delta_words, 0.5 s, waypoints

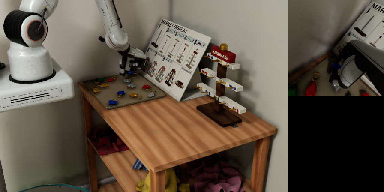R -83 696 1799, -9 98 20, 65 -9 75, 12, tips 24 42 155, 25 87 157, 9 63 94, -14 60 83, -31 58 76. Camera 726, -1 42 91, 100 1 0

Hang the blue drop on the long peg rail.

R right 59 up 30 near 103 ccw 10 tipright 18 close 12t501503499i500496498m500500499r500501499l500500499
